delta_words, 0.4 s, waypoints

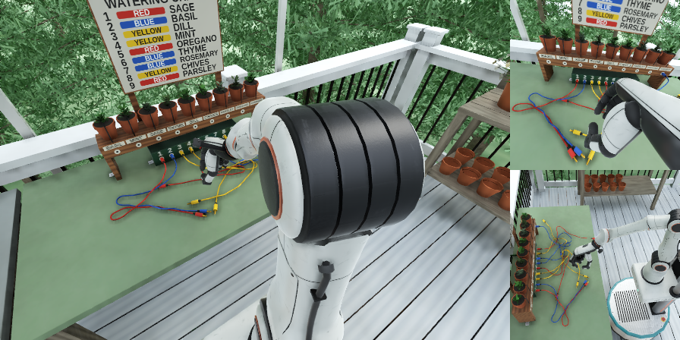R -177 575 573, -42 90 -11, -24 0 97, 10, tips 24 44 155, 25 89 157, 9 62 105, -14 57 94, -30 56 84. Base. Head -33 44. Camera 721, 0 69 72, 100 0 0

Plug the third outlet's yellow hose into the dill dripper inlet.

R left 8 down 112 tipaway 0 open 1t500499500i500500500m500500500r500500500l500500500 B500500500
